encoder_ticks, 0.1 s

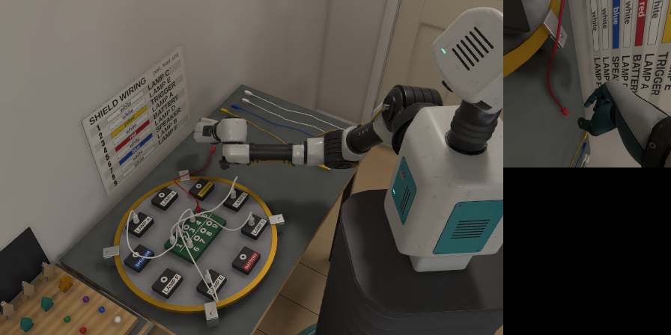R joints 10 31 75 -14 -54 8, 458 -589 72, -15 -63 -77, 97 -23 0, 13, tips 15 26 124, 15 66 125, 6 43 74, -10 40 66, -22 39 59. Torso joints 434. Base. Camera 394 565 1142, -4 -69 -72, -100 6 0
2163,2399,2900,1886,1429,2135,13,15,26,124,15,66,125,6,43,74,-10,40,66,-22,39,59,434,0,0,2048

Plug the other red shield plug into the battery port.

2163,2398,2887,1883,1443,2137,13,15,26,124,15,66,125,6,43,74,-10,40,66,-21,39,59,433,0,0,2048
